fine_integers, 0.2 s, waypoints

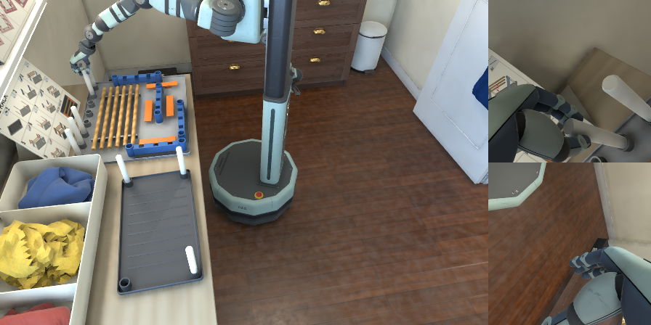R -97 -347 557, -15 -52 -84, 96 12 -25, 81, tips 13 -10 103, 18 89 104, 3 90 105, -11 90 102. L 702 257 961, -1 0 -100, -91 -41 1, 14, tips 12 -24 104, 20 -50 105, 6 -50 105, -8 -34 51. Base. Camera -311 1388 1854, 17 -65 -74, -97 -25 0
-9668,-34720,55749,17868,21771,-7631,8060,1253,-1036,10329,1775,8900,10427,331,8963,10528,-1055,8991,10217,70210,25746,96098,26329,-17066,-146,1378,1225,-2377,10443,1994,-5038,10530,560,-4993,10508,-848,-3386,5054,0,0,0

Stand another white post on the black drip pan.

-9720,-34637,55787,17892,21829,-7608,8060,1251,-1033,10330,1776,8897,10428,329,8961,10529,-1056,8988,10219,70220,25819,99096,26389,-17022,-173,39,1323,-3203,10229,1908,-4621,10454,545,-4690,10396,-849,-3386,4946,-22,16,2
